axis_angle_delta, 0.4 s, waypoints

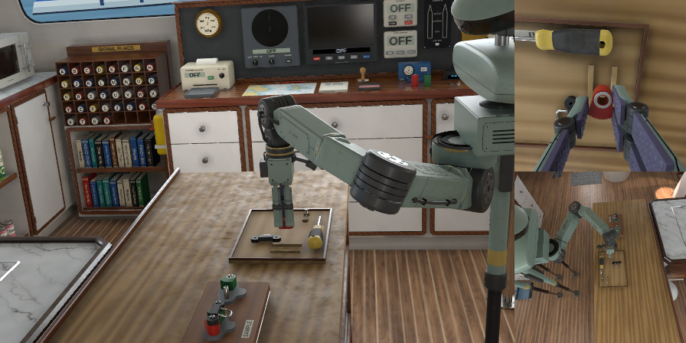R 619 -34 91, 0 -1 -100, 7 100 -1, 26. Base. Camera 584 1419 685, 6 -95 -31, -100 -4 -7

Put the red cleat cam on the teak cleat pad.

position: 1.7 3.5 0.2; rotation: 0.01 0.01 1.00 41.3; gripper: 0.1
base: 0.0 0.0 0.0
